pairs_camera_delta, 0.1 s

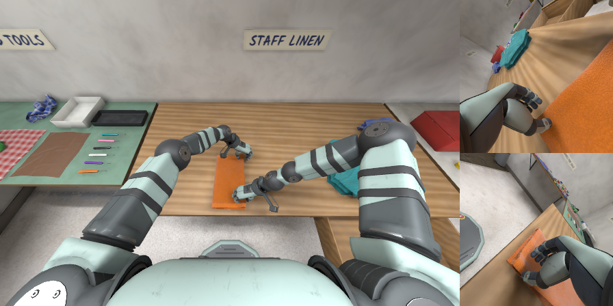R 58 205 679, 0 57 82, -100 -1 1, 29, tips 12 19 104, 18 60 105, 3 60 105, -11 61 102. L 68 25 804, 0 56 83, -100 -2 1, 30, tips 12 -18 105, 18 -61 106, 3 -61 105, -11 -61 102. Base. Head 0 55. Camera 1519, 0 -57 -82

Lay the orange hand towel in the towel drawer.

R: position x=-1 y=-9 z=-13 grip=+4 thumb thumb_x=+0 thumb_y=-2 thumb_z=+0 index index_x=+0 index_y=+3 index_z=+0 middle middle_x=+0 middle_y=+3 middle_z=+0 ring ring_x=+0 ring_y=+2 ring_z=+0 | L: position x=-1 y=-8 z=-12 rotation rx=-0.1 ry=+0.0 rz=+0.0 grip=+4 thumb thumb_x=+0 thumb_y=+3 thumb_z=+0 index index_x=+0 index_y=-2 index_z=+0 middle middle_x=+0 middle_y=-2 middle_z=+0 ring ring_x=+0 ring_y=-2 ring_z=+0 | base forward=+0 left=+0 turn_left=+0.0 | head pan=+0.0 tilt=-0.1
